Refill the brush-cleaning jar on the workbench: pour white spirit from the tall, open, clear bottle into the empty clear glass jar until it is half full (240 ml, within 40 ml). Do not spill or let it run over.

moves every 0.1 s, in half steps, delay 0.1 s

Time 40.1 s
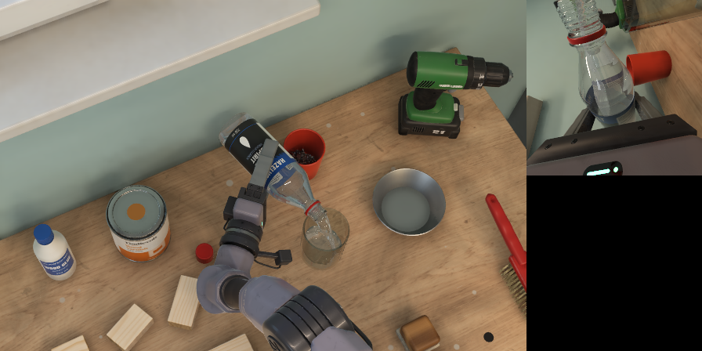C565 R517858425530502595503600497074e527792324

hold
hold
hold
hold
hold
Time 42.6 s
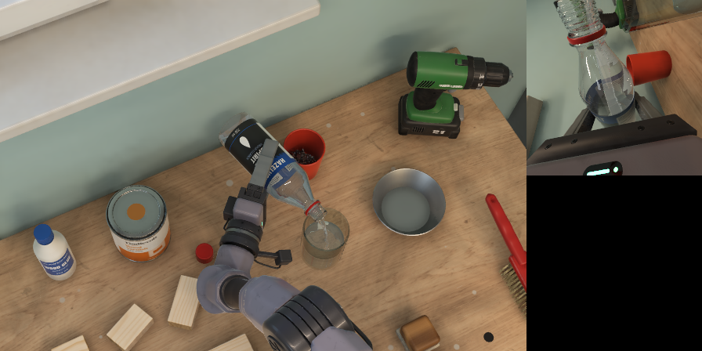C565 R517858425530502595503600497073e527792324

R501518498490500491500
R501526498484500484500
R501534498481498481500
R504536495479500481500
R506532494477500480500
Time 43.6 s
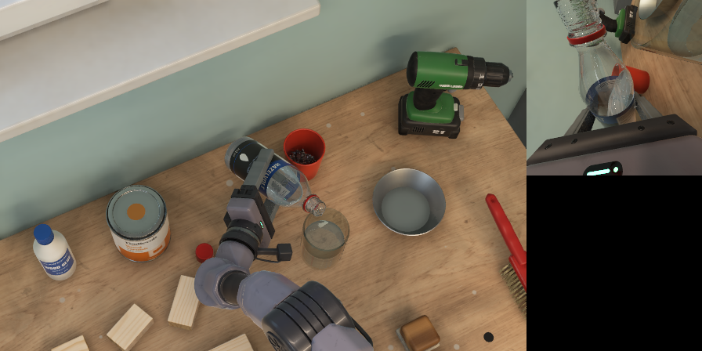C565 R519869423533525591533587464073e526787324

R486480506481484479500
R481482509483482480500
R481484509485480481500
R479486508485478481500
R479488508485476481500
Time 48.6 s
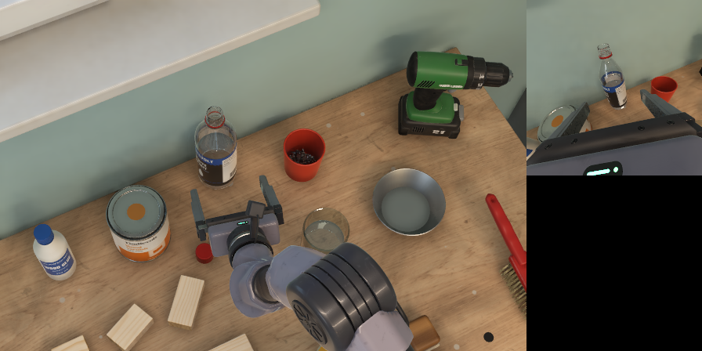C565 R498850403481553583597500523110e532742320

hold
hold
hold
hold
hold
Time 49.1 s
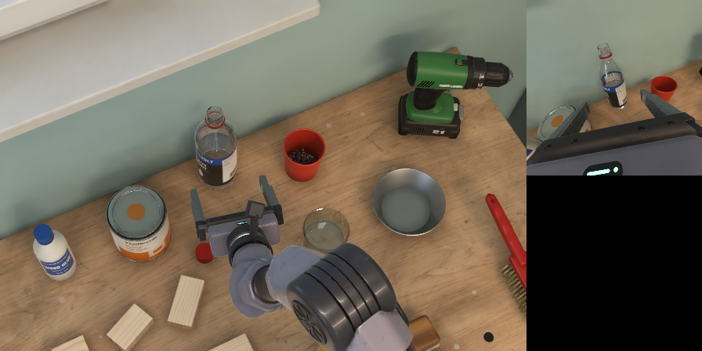C565 R498850403481553583597500523110e532742320

hold
hold
hold
hold
hold
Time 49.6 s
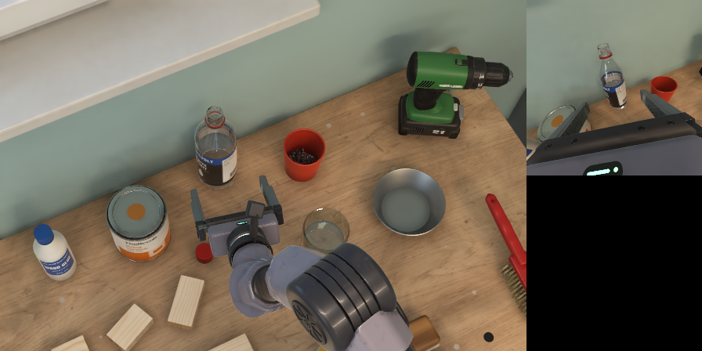C565 R498850403481553583597500523110e532742320

hold
hold
hold
hold
hold
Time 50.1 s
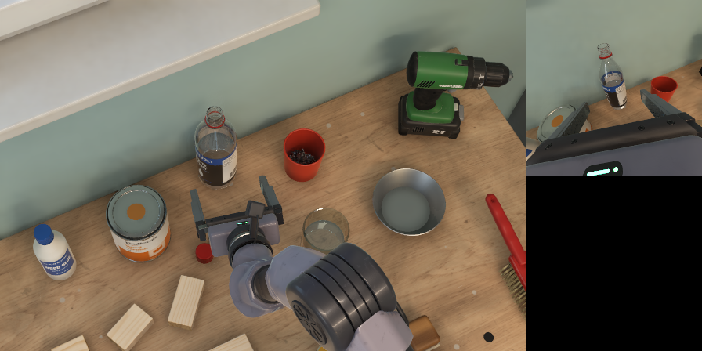C565 R498850403481553583597500523110e532742320

done
